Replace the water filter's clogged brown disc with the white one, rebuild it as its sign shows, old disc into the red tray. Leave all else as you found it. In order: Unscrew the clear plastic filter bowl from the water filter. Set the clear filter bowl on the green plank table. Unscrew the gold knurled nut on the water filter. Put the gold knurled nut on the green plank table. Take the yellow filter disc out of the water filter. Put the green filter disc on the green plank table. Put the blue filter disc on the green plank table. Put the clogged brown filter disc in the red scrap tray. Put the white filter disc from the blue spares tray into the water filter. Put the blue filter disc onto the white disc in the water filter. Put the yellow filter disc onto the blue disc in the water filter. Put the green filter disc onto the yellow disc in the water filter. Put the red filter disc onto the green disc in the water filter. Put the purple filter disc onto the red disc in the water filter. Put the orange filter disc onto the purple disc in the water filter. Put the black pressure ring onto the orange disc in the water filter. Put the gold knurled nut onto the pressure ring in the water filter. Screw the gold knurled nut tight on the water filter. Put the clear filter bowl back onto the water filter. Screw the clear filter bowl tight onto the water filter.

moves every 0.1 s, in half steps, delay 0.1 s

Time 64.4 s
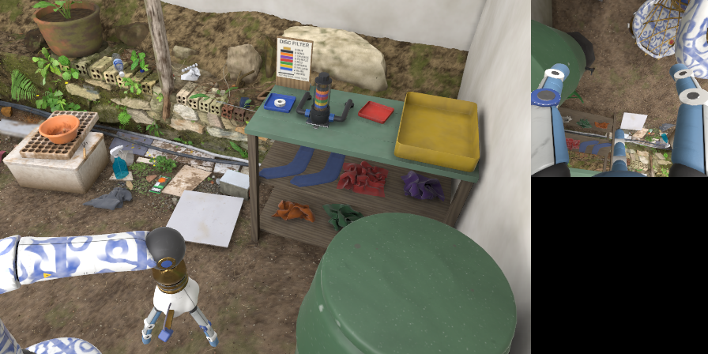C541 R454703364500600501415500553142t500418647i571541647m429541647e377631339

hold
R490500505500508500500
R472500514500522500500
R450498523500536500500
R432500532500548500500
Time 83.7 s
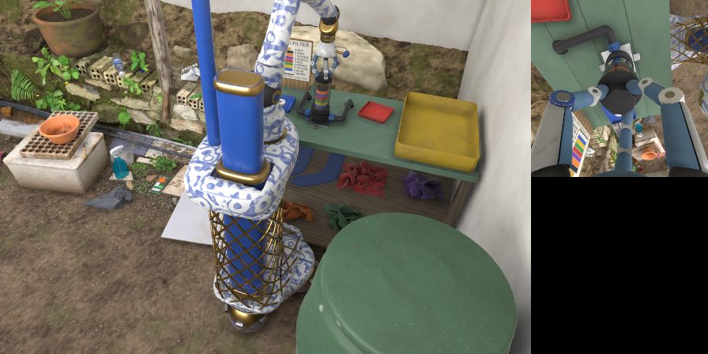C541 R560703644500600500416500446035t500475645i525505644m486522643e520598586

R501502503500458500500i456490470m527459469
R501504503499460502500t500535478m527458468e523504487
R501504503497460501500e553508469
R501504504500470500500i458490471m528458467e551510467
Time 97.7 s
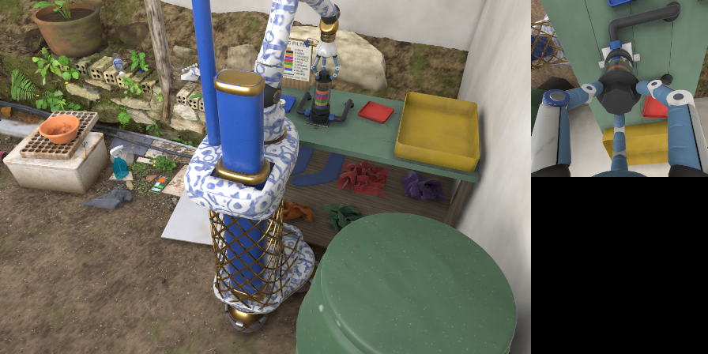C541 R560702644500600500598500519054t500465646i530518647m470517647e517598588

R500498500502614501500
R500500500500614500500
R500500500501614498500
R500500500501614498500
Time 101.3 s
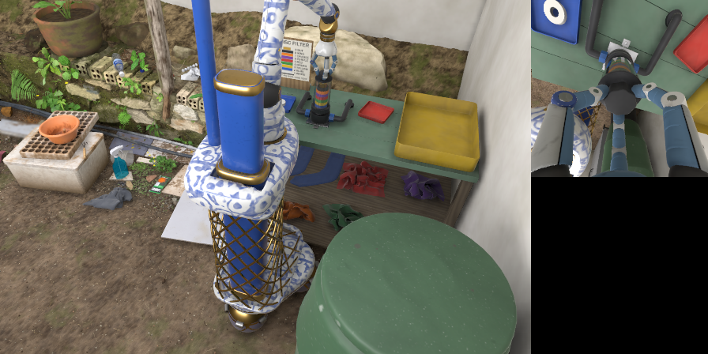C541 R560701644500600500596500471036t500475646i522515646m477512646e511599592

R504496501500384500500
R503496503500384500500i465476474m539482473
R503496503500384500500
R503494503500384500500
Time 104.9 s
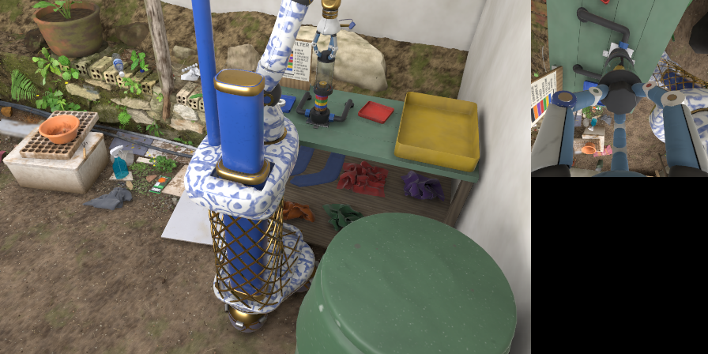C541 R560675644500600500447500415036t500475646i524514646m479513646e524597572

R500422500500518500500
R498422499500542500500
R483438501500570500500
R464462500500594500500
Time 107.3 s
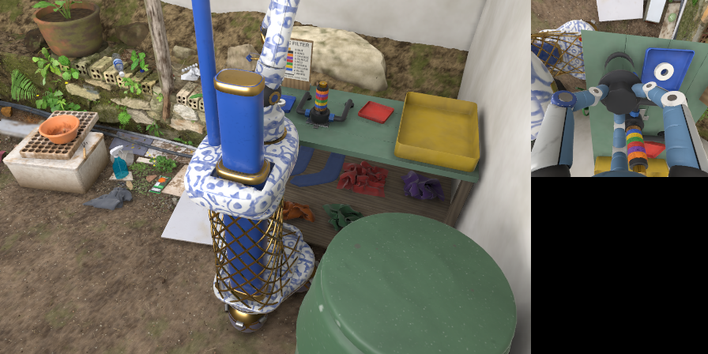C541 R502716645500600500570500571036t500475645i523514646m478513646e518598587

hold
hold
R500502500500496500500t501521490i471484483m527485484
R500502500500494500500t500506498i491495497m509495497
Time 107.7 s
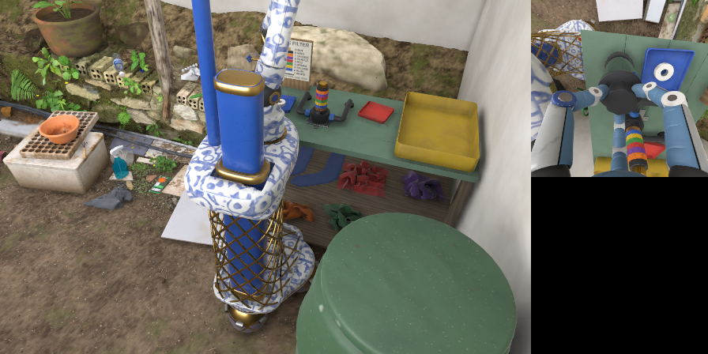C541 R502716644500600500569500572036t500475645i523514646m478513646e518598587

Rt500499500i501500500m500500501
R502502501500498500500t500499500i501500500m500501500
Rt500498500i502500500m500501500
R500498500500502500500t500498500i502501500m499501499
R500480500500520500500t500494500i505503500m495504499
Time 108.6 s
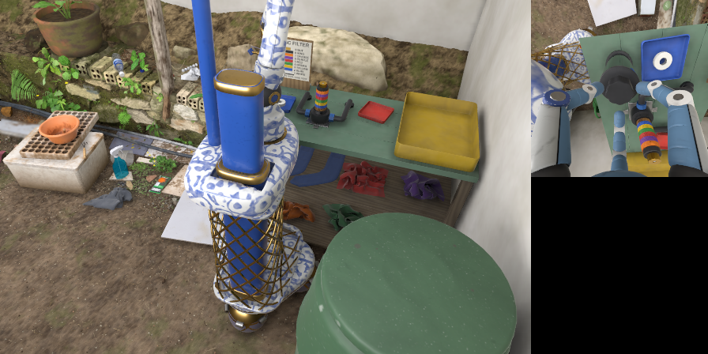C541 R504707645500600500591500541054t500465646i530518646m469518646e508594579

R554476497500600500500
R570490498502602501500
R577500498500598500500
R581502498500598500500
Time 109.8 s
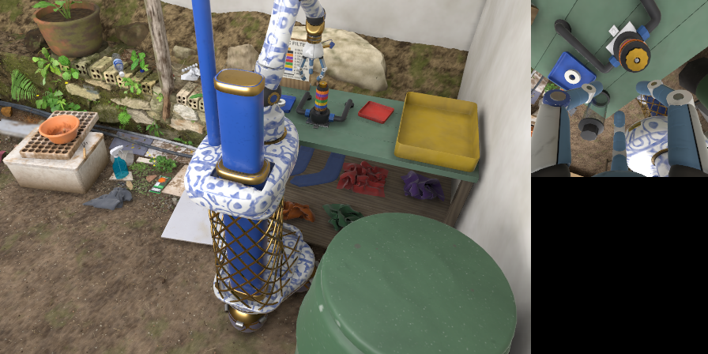C541 R548704644500600500484500401054t500465647i530517646m470517647e520597582

R532502500500542500500e491502520
R532502498500542500500e467502535
R532500500501542498500e457504547
R534500499501544498500e457508551
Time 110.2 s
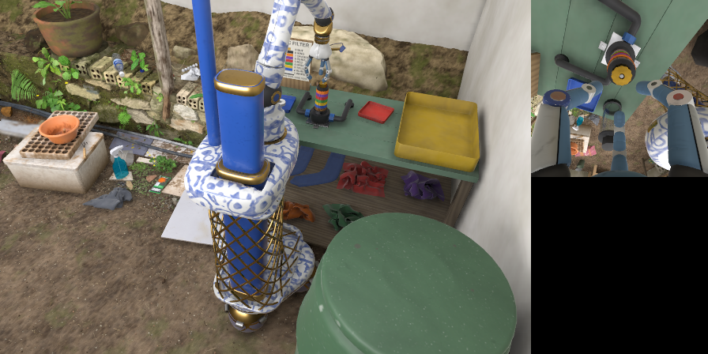C541 R555704644499600500454499411054t500465647i530517646m470517647e515598589

R528498499501532498500e468508540
R515498499501514498500e483504520
R505498497e494502504
hold
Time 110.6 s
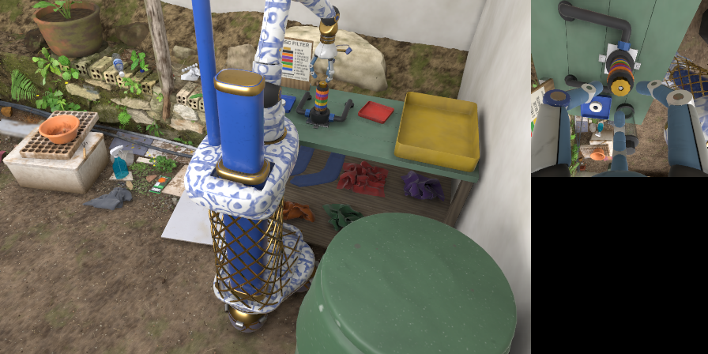C541 R560704644500600500438500422054t500465647i530517646m470517647e511599594

R500500500
R500506500
R501516498
R501524498
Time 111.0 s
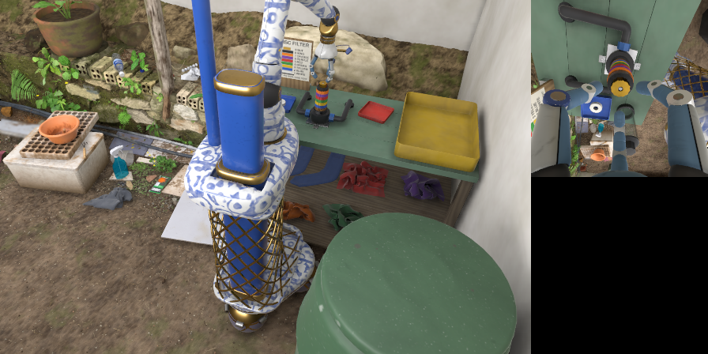C541 R560705644500600500438500421054t500465647i530517646m470517647e511600595

R500524500
R500524500
R500524500
R500518500
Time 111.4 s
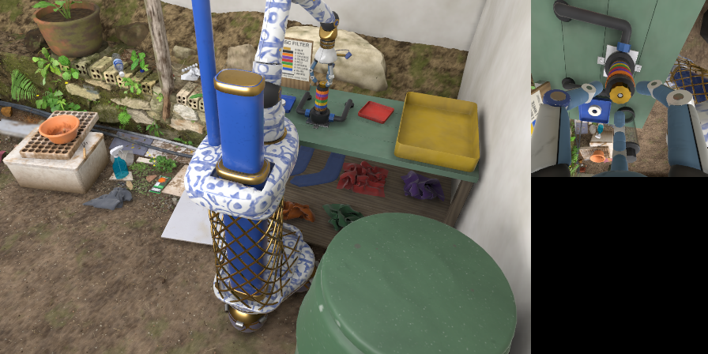C541 R560710644500600500438500421054t500465647i530517646m470517647e512601597

hold
hold
Rt500501500m501500500
Rt500507500i495497500m506497500
Rt500512500i490494500m511494500
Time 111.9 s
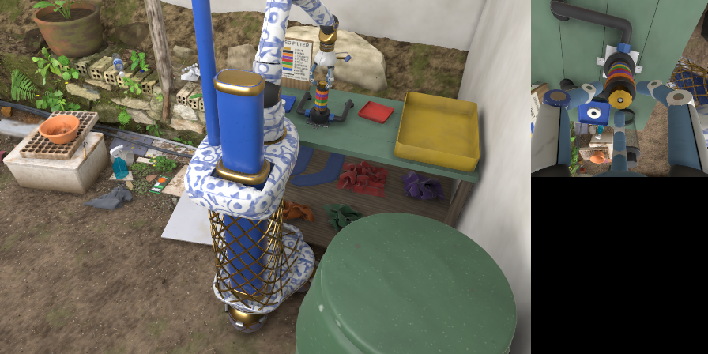C541 R560712644500600500438500421053t500465647i530517646m470517647e512601598

Rt500513500i490494500m511494500
Rt500512500i490494500m511493500
Rt500506500i496497500m505497500
Rt500501499i498499500m501499499
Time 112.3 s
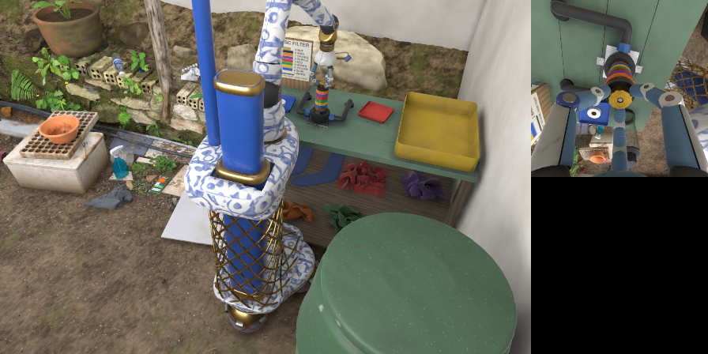C541 R560712644500600500438500421029t500479647i520512647m480512648e512601598

Rt500513494i485491492m517490491
Rt500523488i473485483m529483481
Rt500526486i470483479m532481478
Rt500521488i474486483m527484482
R500498500500490500500
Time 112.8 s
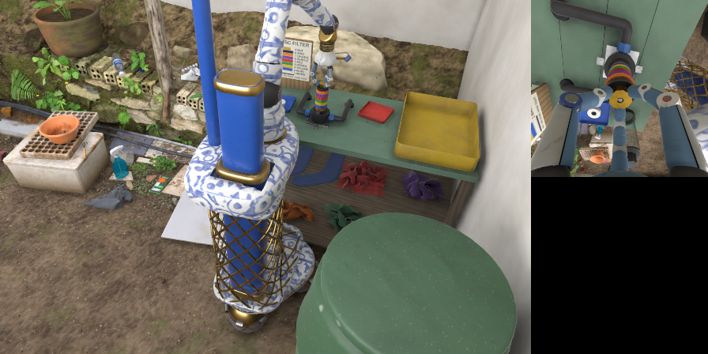C541 R560712644500600500438500421025t500481646i519511646m482511647e512601598

R500498500500474500500t500521489
R500498500500460500500i475485484
R500498500500452500500
R500498500500442500500
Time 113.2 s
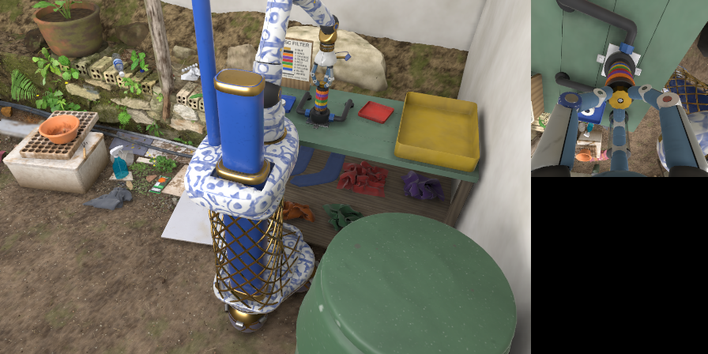C541 R560712644500600500457500410025t500481646i518512646m481510647e513601597

R500498500498432499500
R501498498498416499500
R501498498500400500500
R503498499500390500500t500524487i472482481m532483478
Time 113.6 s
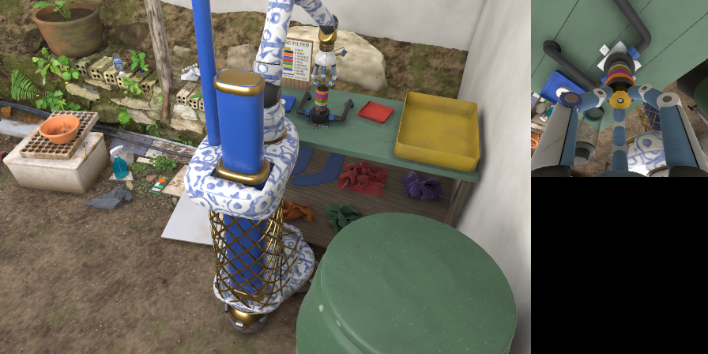C541 R560712644500600499513499401025t500481646i518511646m481510647e515601595

R503498499500388500500t500526485i470481478m535482475
R503498499500388500500t500529482i467479474m538480471
R503498499500386500500
R504498499500386500500
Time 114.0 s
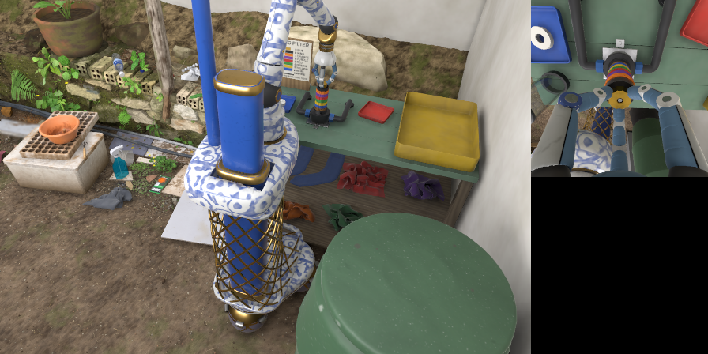C541 R560712644500600500582500443025t500481646i518511646m481510647e518600593

R504498499500388500500
R504498499500388500500
R504498501500388500500
R504498501500388500500e521500488
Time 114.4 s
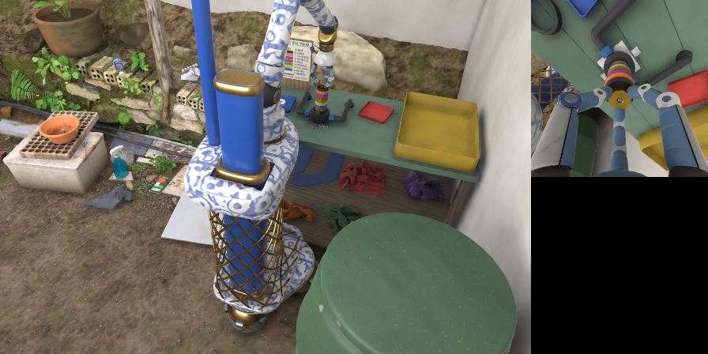C541 R560712644500600500597500524025t500480646i518510646m482510647e520600591

R506498502500388500500
R506498502500388500500
R503498503500386500500i466481474m536481472
R503498503500388500500
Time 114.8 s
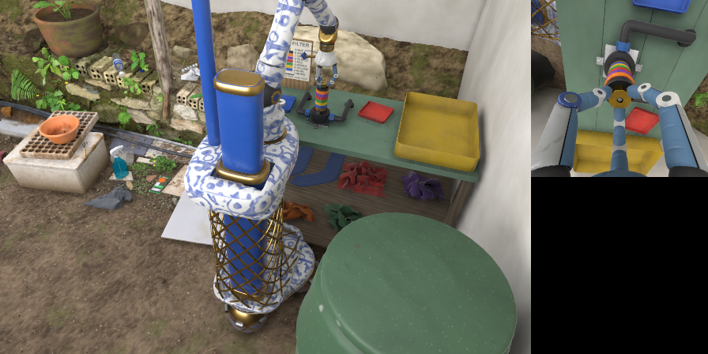C541 R560712643500600500546500589025t500480646i519509646m482510646e524600589

R503498503500388500500
R503498503500388500500
R503498503500388500500
R503498503500388500500
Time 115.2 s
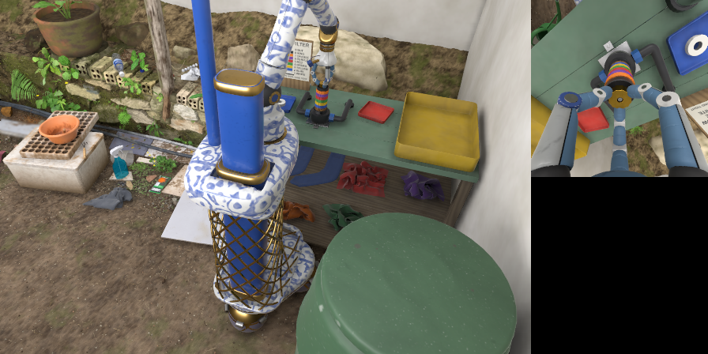C541 R560712643499600500465500594025t500480646i519510646m482511646e527601587

R503498503500386500500
R501498503500386500500
R501498503498388499500
R502498501498388499500e522506484
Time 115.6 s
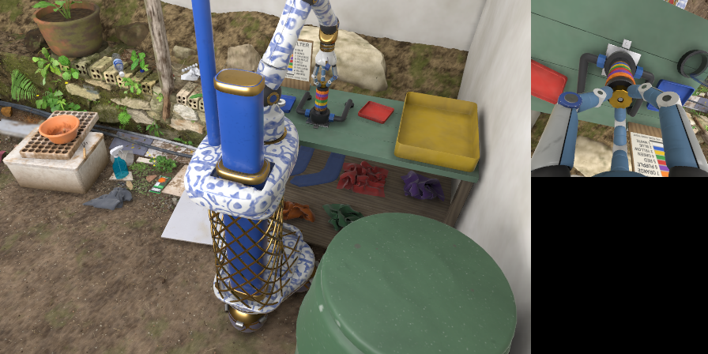C541 R560712644500600500406500535025t500481646i519510646m483511646e530602585

R502498501500388500500
R502498501499388502500
R502500501500388500500t500528483m535478471
R502500501500390500500
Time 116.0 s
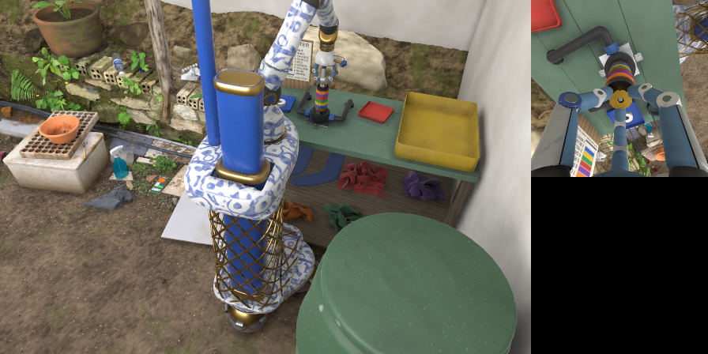C541 R560712644500600500412499453025t500481646i519511646m482511646e535603581

R503500499498388499500e532514479
R503500499498416499500e535516478
R503498499500462500500
hold
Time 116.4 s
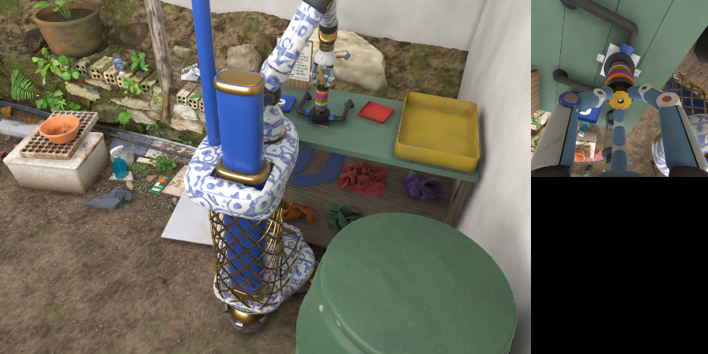C541 R560712644500600500461500408025t500481646i517511646m481510647e541605577

hold
R503500499t500521489i475485484m528485482
R503502499t500506497i492495496m509495496e510504497
Rt500499500i501500500m500500501e510504495
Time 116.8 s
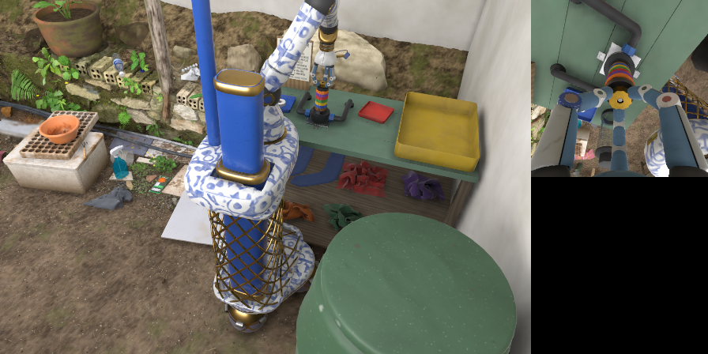C541 R560712644500600500462500407026t500481646i517512646m480511647e542606577

Rt500499500i501500500m499500500
Rt500498500i502501500m499500500
R502502501500508500500t500498500i502501500m499501499
R500500500500548500500t500494500i506503500m496503499e494498504
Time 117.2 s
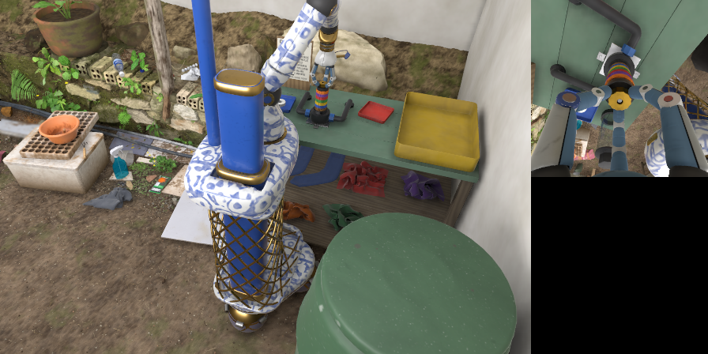C541 R560712644500600500460500408031t500478646i519513646m477512647e543606577

R500500500500590500500t500494500i505502500
R500500500501608498500t500495500m497503499
R498498499501612498500m499501500
R498498499502612501500
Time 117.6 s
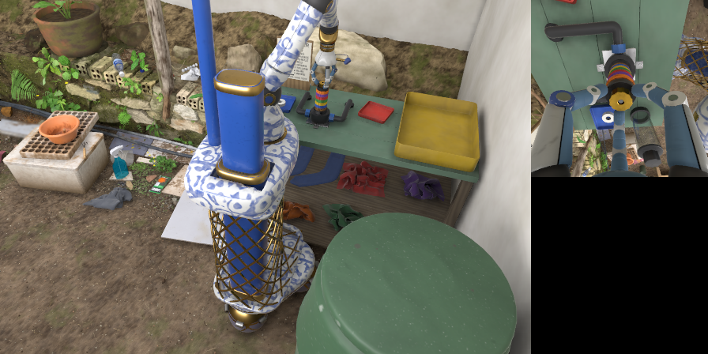C541 R560712644500600499409500460041t500472646i524515646m474515646e538604580

R500498500502612501500
R500500500500612500500i501500500m501500500
R500500500500612500500
R500498500501610498500
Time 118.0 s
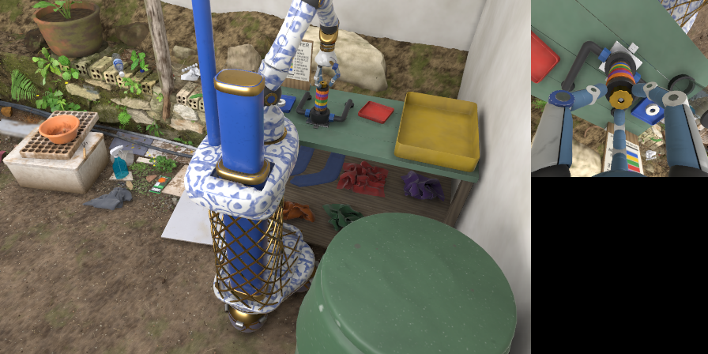C541 R560712644499600500409499542042t500472646i525515646m475515647e532602583

R500498500501612498500
R499498502500612500500
R500500500500610500500
R500500500500612500500
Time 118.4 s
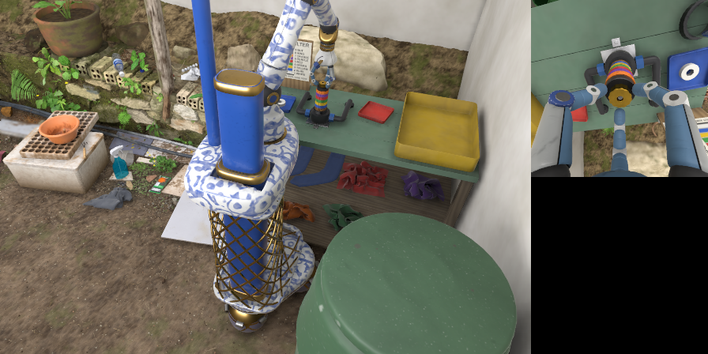C541 R560712644500600500471500596042t500472646i525515646m475515647e528601586

R498500499502612501500
R500500500503612499500
R500498500501612498500
R500498500500612500500
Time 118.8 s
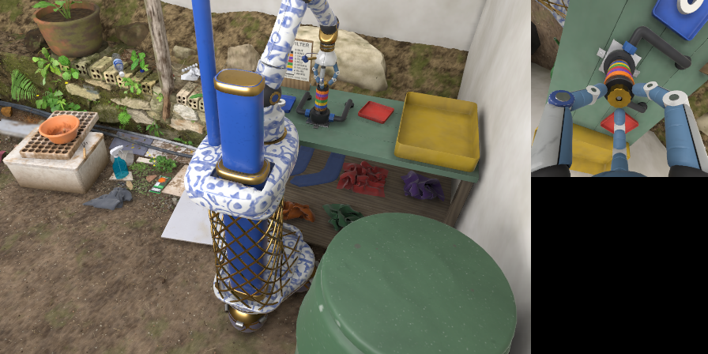C541 R560712644500600500561500579042t500472646i525515646m475515647e525601588

R500500500500612500500
R500500500500612500500
R500500500503612499500
R500498500503610499500
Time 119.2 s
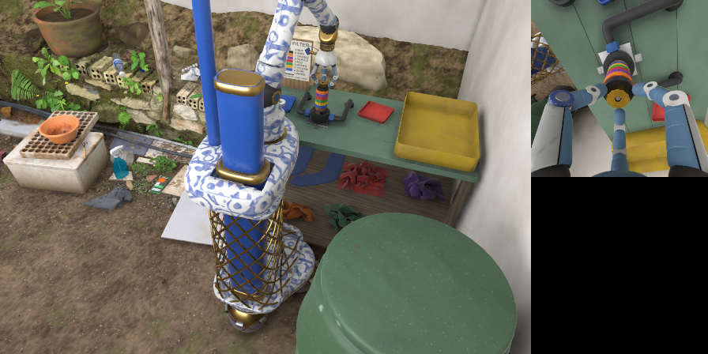C541 R560712644500600500599500517042t500472646i525515646m475515647e522600590

R498498499500610500500
R500500500500612500500
R500500500500612500500
R500500500500612500500
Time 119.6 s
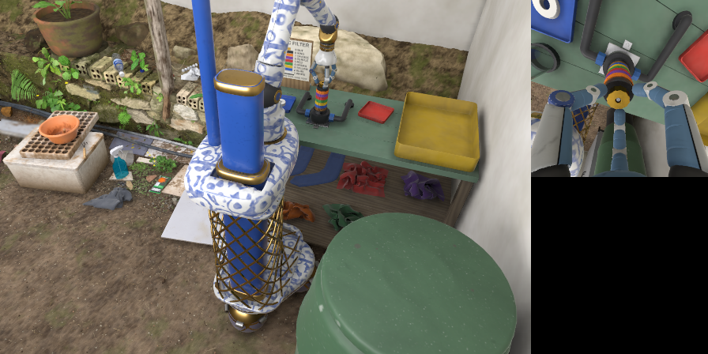C541 R560711644500600500579500438042t500472646i525515646m475515647e519600593

R500500500501612498500
R500500500501612498500
R498498499500614500500
R500498500500612500500e492500506
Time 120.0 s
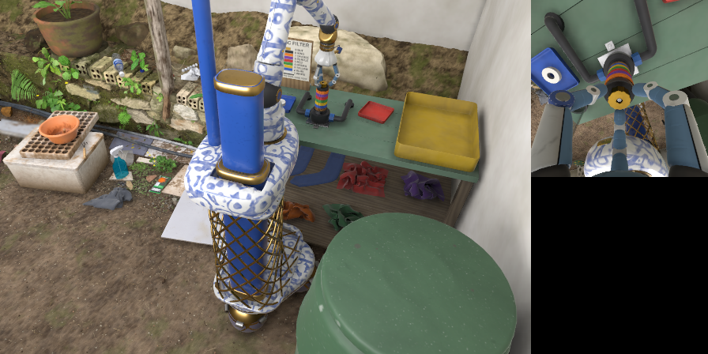C541 R560711644500600500506500400042t500472646i525515646m475515647e516601595

R500500500501608498500
R500500500501588498500
R500500500500564500500
R501500498499556502500e470508528
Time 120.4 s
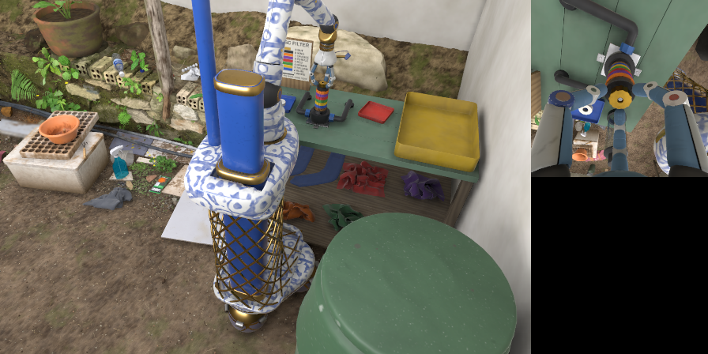C541 R560711644500600500443500418042t500472646i525515646m475515647e514601596

R498500499499552502500e440516552
R497498503501534498500e447514543
hold
hold
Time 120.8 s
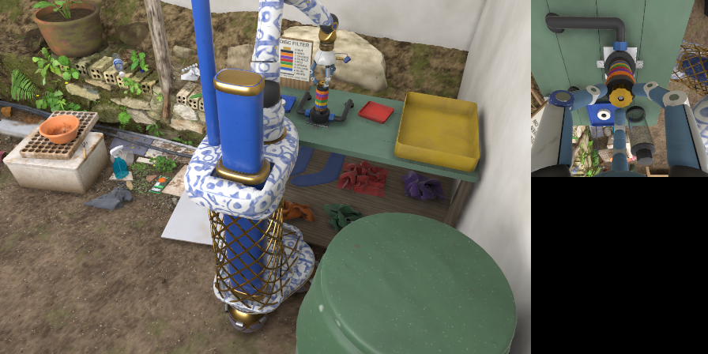C541 R560711644500600500424500435042t500472646i525515646m475515647e505603604

hold
R500500500500506500500t500501500m501499500e490506509
R500500500500510500500t500506500i495497500m506496500e484508516
Rt500511500i491494500m510494500e490506511
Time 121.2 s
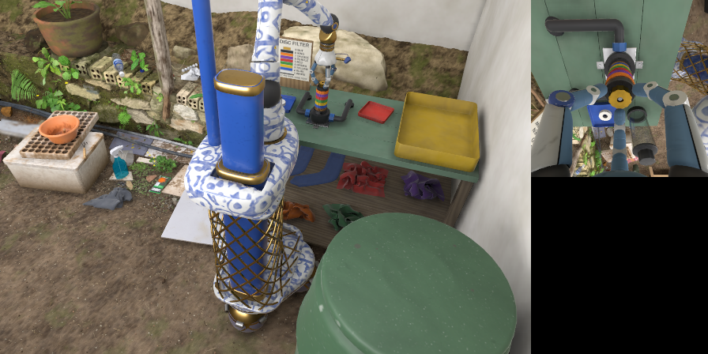C541 R560711644500600500421500438039t500473646i525514646m476514647e503604606

R500500500500502500500i491494500
Rt500505499i493496498m508495497
R500500500500492500500t500510495i485492492m515491491
R500500500500454500500t500515491i479488487m521488486e499502502
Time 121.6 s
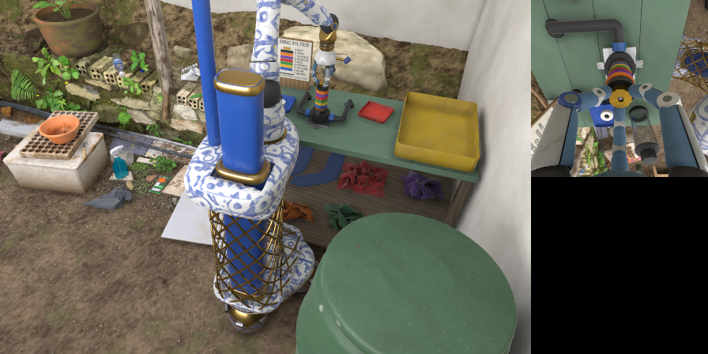C541 R560711644500600500422500437027t500479646i520511647m481510647e503604606

R500498500500410500500t500516491i479488487m521488487
R500498500500390500500t500516491i479487486m523488486
R500498500500386500500t500518490i476485484m525487484
R502496501500388500500t500520489i474484482m528486481
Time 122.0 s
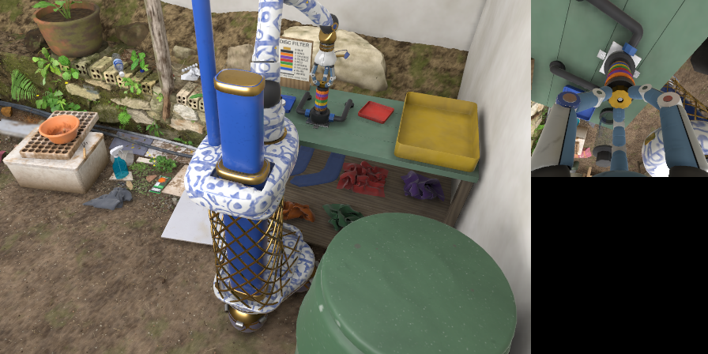C541 R560712644500600500486500401026t500480645i518511645m481510646e506603603

R502496501500388500500
R502496501500388500500
R502496501500388500500t500520489i475483483m529486481
R502496501500388500500
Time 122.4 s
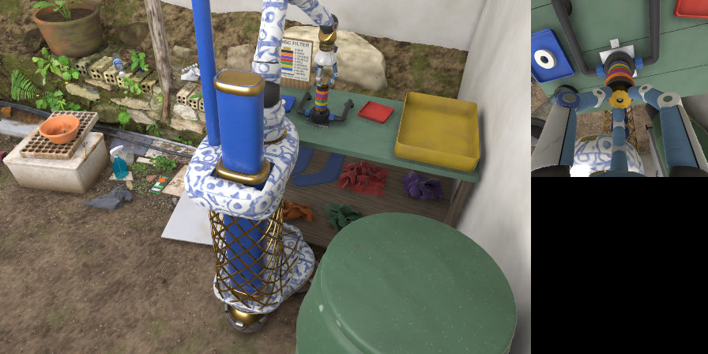C541 R560712644500600500565500424025t500480645i518511645m481510646e510602600

R504496501500388500500
R504496501500388500500
R504496501500386500500
R504496501500386500500
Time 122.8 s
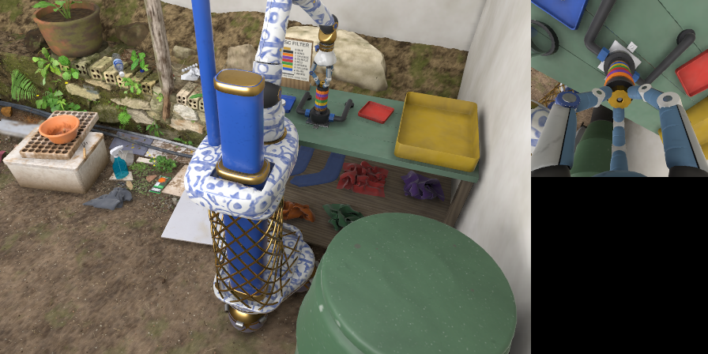C541 R560712643500600500600500498025t500480645i518511645m481509646e513601596

R504496501500386500500
R503496503499388502500
R503496503499388502500
R501496503500388500500
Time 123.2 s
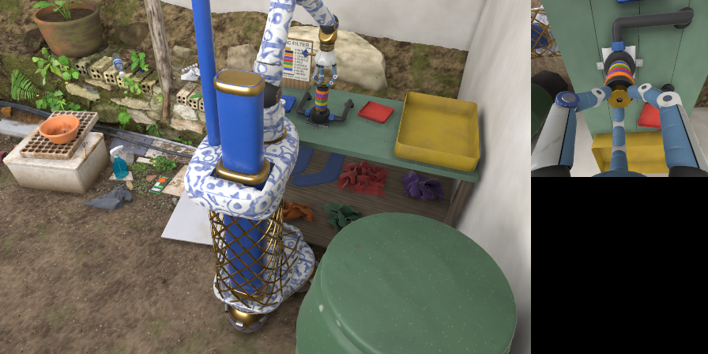C541 R560712643500600500567500574025t500479645i519510645m482509646e517601594

R501496503500388500500m528488482
R501498503500388500500
R501498503500388500500
R502496501500386500500
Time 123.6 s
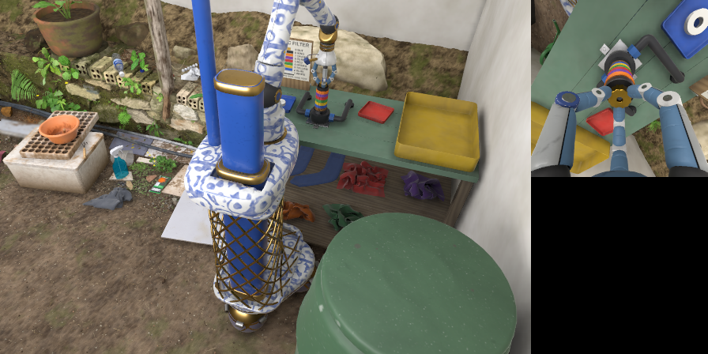C541 R560712644500600500489500599025t500479645i519510645m483510646e519600592

R502496501499386502500
R502498501499388502500
R502498501500386500500
R500496500500388500500i473485482m526486482
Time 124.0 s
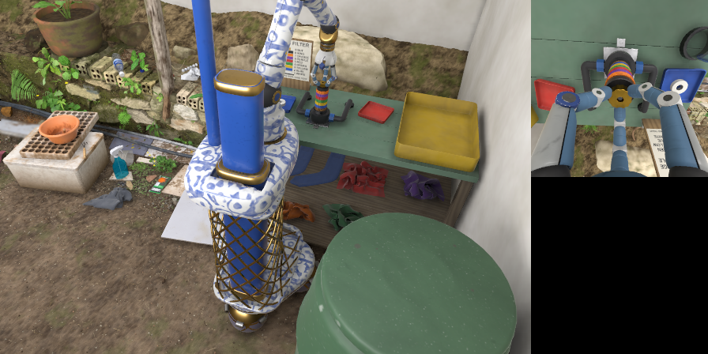C541 R560711644499600500418500557025t500480645i520510646m483511645e522601590

R500496500500386500500
R500498500500388500500
R502498501500388500500
R503496499498388499500
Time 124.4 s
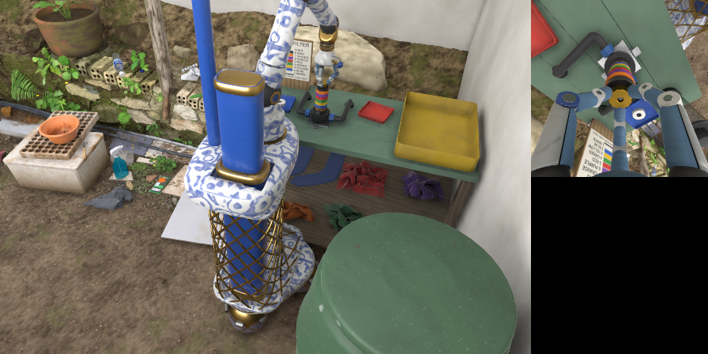C541 R560711644499600500403499476025t500480645i519510645m483511646e525601588

R503496499500390500500
R503498499500410500500
R503498499500432500500e517502487
R503500499498442499500e546510469
